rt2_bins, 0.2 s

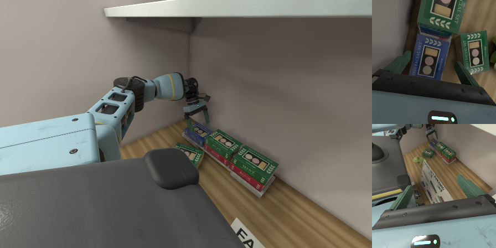R 247 -234 490, 22 78 -58, 96 -26 1, 110. L 501 554 102, 8 -43 -90, -98 -20 1, 110. Base. Head 59 37. Camera 133 75 559, 41 69 -60, 86 -51 0

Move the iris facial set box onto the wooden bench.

0 128 128 128 128 128 128 0 132 131 126 128 128 126 1 128 128 128 128 128
